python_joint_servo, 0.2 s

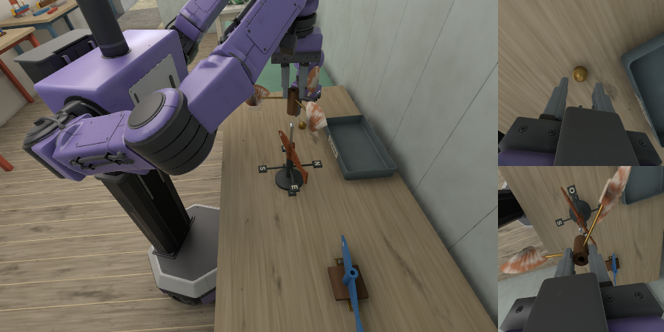R joints 107 11 103 79 -23 -140 27, 470 18 1114, 0 0 -100, 99 17 0, 25. L joints 142 31 11 109 -34 -51 105, 479 297 862, 0 0 -100, 91 -43 0, 40. Torso joints 703. Base. Camera 529 -489 1402, -24 65 -72, 96 26 -8
right.servo_j([1.862, 0.192, 1.804, 1.380, -0.393, -2.445, 0.465])
right.gripper.move(0.025)
left.servo_j([2.470, 0.534, 0.190, 1.894, -0.591, -0.891, 1.839])
left.gripper.move(0.040)
torso.move(0.703)
base.move(0.000, 0.000, 0.000)

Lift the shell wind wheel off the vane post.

right.servo_j([1.900, 0.345, 1.792, 1.501, -0.310, -2.469, 0.465])
right.gripper.move(0.000)
left.servo_j([2.601, 0.596, 0.286, 1.909, -0.528, -1.127, 1.634])
